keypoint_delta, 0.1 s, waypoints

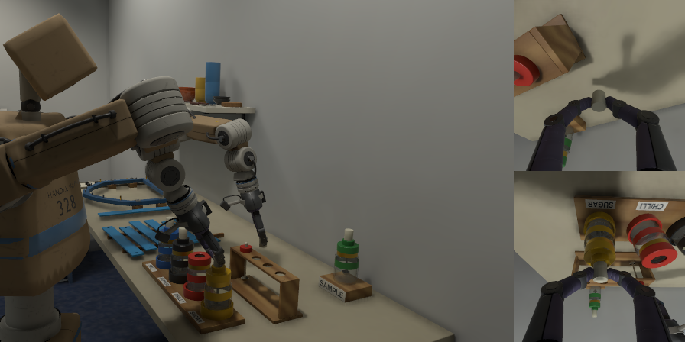R -71 381 1001, 45 85 28, -50 -3 87, 14, tips 0 -14 144, 0 17 145. L 35 425 1274, 30 95 4, -14 0 99, 15, tips 0 15 144, 0 -16 145. Base. Camera 527, 1 18 98, 100 -4 0

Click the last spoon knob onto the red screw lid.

R499501499495498515509498490t500521489i500467482 L497493497502499485498499514t500462474i500553454 B500500500
